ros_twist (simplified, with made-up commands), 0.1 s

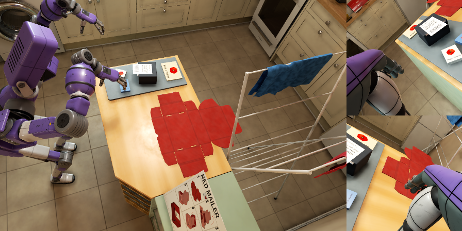R 501 64 1012, 0 0 -100, 100 0 0, 96, tips 15 -12 123, 21 106 124, 4 106 125, -13 107 122. L 362 455 1001, 0 0 -100, -100 0 0, 96, tips 15 12 123, 21 -106 124, 4 -106 125, -13 -107 122. Base. Camera 641 -689 1986, 14 50 -86, 99 -8 11

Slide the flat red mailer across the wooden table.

right_twist: {linear: {x: 0.000, y: 0.000, z: 0.000}, angular: {x: 0.00, y: 0.00, z: 0.00}}
right_gripper: {position: 0.096}
right_thumb: {thumb_x: 0.000, thumb_y: 0.000, thumb_z: 0.000}
right_index: {index_x: 0.000, index_y: 0.000, index_z: 0.000}
right_middle: {middle_x: 0.000, middle_y: 0.000, middle_z: 0.000}
right_ring: {ring_x: 0.000, ring_y: 0.000, ring_z: 0.000}
left_twist: {linear: {x: 0.000, y: 0.000, z: 0.000}, angular: {x: 0.00, y: 0.00, z: 0.00}}
left_gripper: {position: 0.096}
left_thumb: {thumb_x: 0.000, thumb_y: 0.000, thumb_z: 0.000}
left_index: {index_x: 0.000, index_y: 0.000, index_z: 0.000}
left_middle: {middle_x: 0.000, middle_y: 0.000, middle_z: 0.000}
left_ring: {ring_x: 0.000, ring_y: 0.000, ring_z: 0.000}
cmd_vel: {linear: {x: 0.026, y: -0.090}, angular: {z: 0.15}}
